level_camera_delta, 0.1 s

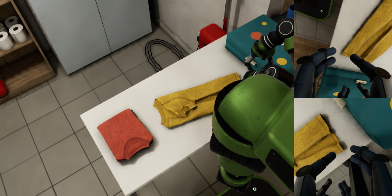R 362 999 824, -2 100 -7, 99 1 -14, 30, tips 0 -24 145, 12 24 147, -12 23 147. L 311 1012 707, 7 98 19, -73 -8 68, 30, tips 0 24 145, 12 -23 147, -12 -23 147. Base. Camera 1136, -9 81 58, 99 12 0

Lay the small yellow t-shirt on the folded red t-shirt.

R500500500497501501501t500500501i500500500m500501501 L510500500501500500499t500500500i500500500m500500500 B500500500
